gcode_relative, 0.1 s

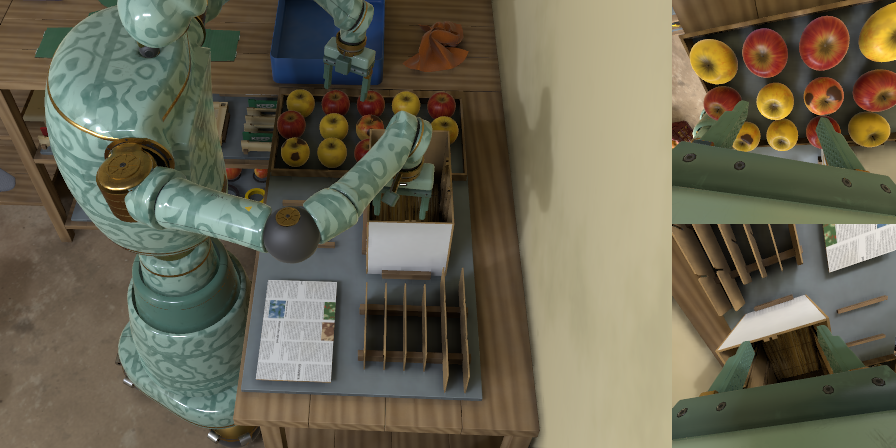R 535 -135 241, -2 1 -100, -100 8 2, 78. L 408 306 155, -9 -5 -99, 93 -37 -7, 84. Base. Camera 483 -1120 1454, -5 61 -79, 100 5 -2

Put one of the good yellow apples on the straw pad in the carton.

T1 G91 G1 X-13.2 Y-19.5 Z3.3 A-0.2 B-0.2 C-0.7 S78.1
T2 G91 G1 X-3.7 Y-2.7 Z-7.6 A-0.6 B0.2 C-3.8 S84.0
